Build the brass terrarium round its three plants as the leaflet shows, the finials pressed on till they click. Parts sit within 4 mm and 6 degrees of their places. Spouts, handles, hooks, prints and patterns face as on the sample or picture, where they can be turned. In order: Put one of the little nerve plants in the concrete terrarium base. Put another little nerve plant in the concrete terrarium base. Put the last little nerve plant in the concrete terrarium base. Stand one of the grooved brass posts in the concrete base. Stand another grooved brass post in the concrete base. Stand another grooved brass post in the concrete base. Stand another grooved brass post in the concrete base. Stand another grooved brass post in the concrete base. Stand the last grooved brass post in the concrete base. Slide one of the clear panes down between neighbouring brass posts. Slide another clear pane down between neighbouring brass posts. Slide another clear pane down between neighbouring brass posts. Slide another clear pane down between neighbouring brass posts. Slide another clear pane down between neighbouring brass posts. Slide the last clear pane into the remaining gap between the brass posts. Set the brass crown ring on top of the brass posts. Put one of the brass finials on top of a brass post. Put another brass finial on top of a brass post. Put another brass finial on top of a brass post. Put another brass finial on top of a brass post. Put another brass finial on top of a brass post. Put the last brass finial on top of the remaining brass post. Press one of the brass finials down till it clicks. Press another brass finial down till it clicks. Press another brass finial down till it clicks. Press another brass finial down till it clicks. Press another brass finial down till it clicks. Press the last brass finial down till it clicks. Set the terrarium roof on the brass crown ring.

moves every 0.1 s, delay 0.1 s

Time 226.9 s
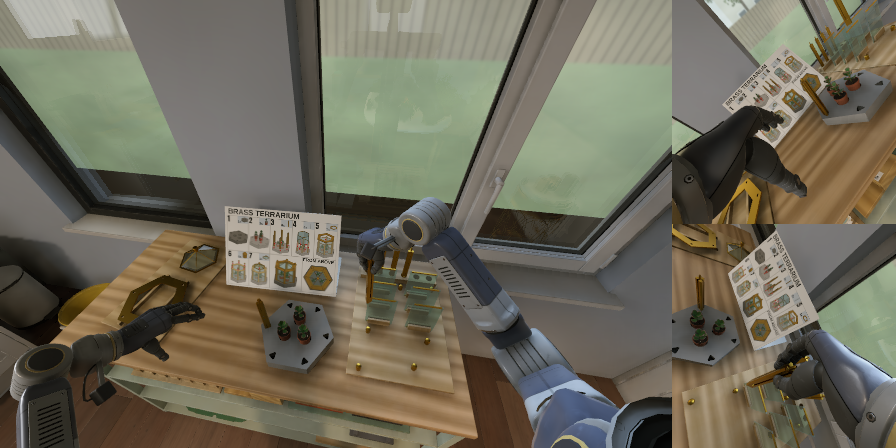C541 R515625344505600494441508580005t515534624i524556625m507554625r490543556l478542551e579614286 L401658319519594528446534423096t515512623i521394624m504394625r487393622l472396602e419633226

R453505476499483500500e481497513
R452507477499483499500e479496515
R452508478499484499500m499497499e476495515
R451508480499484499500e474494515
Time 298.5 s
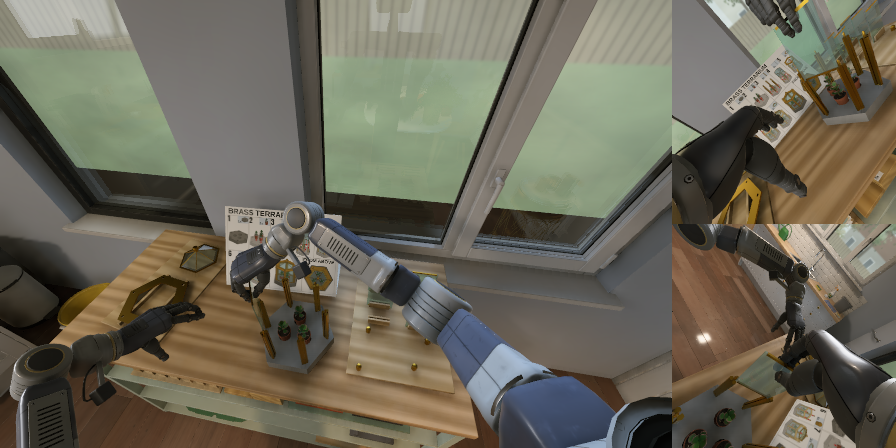C541 R449629329484599499407485465000t516541623i524552625m507552625r490543556l478542551e544603303 L401658318519594528446534423096t515512623i521394624m504394625r487393622l472396602e419634226

R502502499
hold
hold
R501499499
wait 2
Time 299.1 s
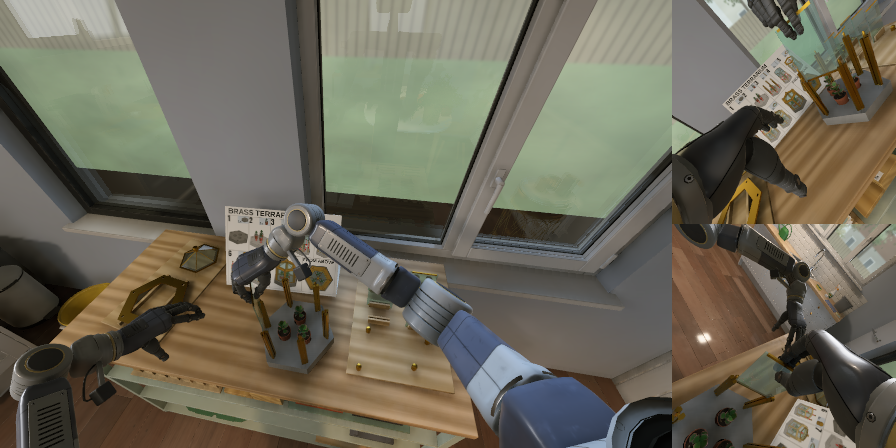C541 R449630329484599499407485465000t515541623i524552625m507552625r490543556l478542551e544604303 L401658318519594528446534423096t515512623i521394624m504394625r487393622l472396602e419634226

R501503500499500500500
R500508501498500499500
R500511502498500499500
R500512502498501499500
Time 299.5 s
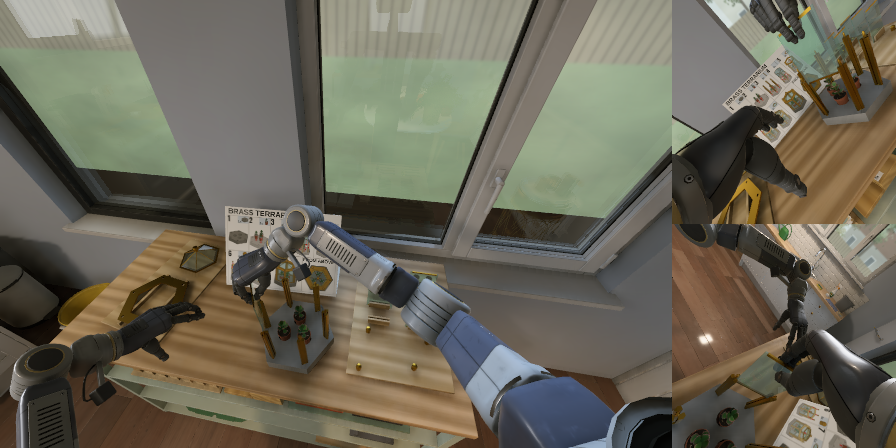C541 R449633330485599497407485466000t515541623i524552625m507552625r490543556l478542551e542604302 L401658318519594528446534423096t515512623i521394624m504394625r487393622l472396602e419634226

R500513502497501499500
R500514502497500499500
R500518502
R500522500
